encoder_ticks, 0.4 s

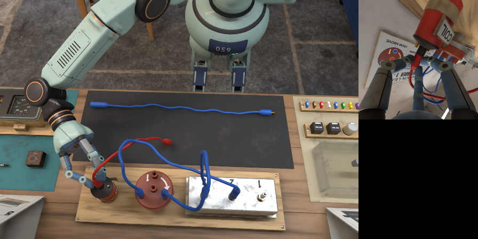R joints 47 67 45 87 82 156, 634 -359 126, 78 59 -22, -60 80 5, 15, tips 0 -17 149, 10 8 148, -14 9 148. Torso joints 255. Base. Camera 811 -148 772, -46 -3 -89, -4 100 -1
2583,2808,2563,3041,2978,3821,15,0,-17,149,10,8,148,-14,9,148,255,0,0,2048

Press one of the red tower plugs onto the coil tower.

2593,2789,2597,3036,2986,3809,16,0,-19,149,11,9,148,-15,9,148,255,0,0,2048
